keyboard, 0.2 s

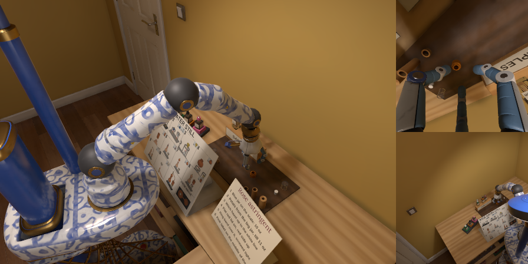R 191 888 775, 10 99 5, 52 -10 85, 49, tips 0 -33 146, 28 16 146, -28 16 146. Base. Camera 978, -3 68 74, 100 4 0

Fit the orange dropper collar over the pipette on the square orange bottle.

> d8 f23 s10 k2 e1 j4
